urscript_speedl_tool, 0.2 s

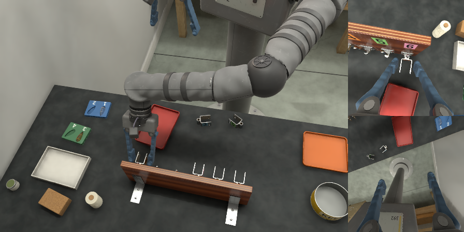R -57 601 696, 0 100 0, -92 0 40, 124. L -189 856 379, -12 87 -48, -97 0 25, 46. Camera 1762, -8 85 53, 100 10 0

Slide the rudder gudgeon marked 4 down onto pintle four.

speedl(in_tool([0.000, 0.000, 0.000, 0.00, 0.00, 0.00]), a=5) # right
rq_move(0) # right
speedl(in_tool([0.003, 0.001, -0.001, 0.01, -0.04, 0.01]), a=5) # left
rq_move(243) # left
